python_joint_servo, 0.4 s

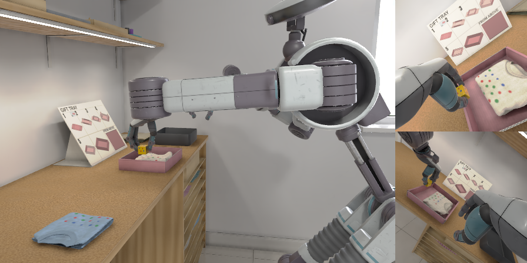R joints 10 57 48 130 70 -81 8, 519 -526 211, 14 2 -99, 98 10 14, 45, tips 21 25 153, 30 91 155, 6 91 155. L joints 116 3 -92 90 49 -83 85, 731 -265 106, 0 0 -100, -100 8 0, 31, tips 22 -31 153, 30 -83 154, 6 -83 154. Torso joints 391. Base. Camera 281 1144 428, 15 -97 -17, -99 -15 0
right.servo_j([0.169, 0.995, 0.837, 2.262, 1.229, -1.420, 0.147])
right.gripper.move(0.045)
right.move_thumb(0.021, 0.025, 0.153)
right.move_index(0.030, 0.091, 0.155)
right.move_middle(0.006, 0.091, 0.155)
left.servo_j([2.022, 0.059, -1.612, 1.571, 0.849, -1.455, 1.487])
left.gripper.move(0.031)
left.move_thumb(0.022, -0.031, 0.153)
left.move_index(0.030, -0.083, 0.154)
left.move_middle(0.006, -0.083, 0.154)
torso.move(0.391)
base.move(0.000, 0.000, 0.000)

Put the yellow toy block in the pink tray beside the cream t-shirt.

right.servo_j([0.169, 0.993, 0.838, 2.262, 1.229, -1.419, 0.147])
right.gripper.move(0.046)
left.servo_j([1.999, 0.025, -1.621, 1.545, 0.823, -1.453, 1.505])
left.gripper.move(0.016)
left.move_thumb(0.023, -0.044, 0.150)
left.move_index(0.029, -0.074, 0.152)
left.move_middle(0.006, -0.077, 0.153)
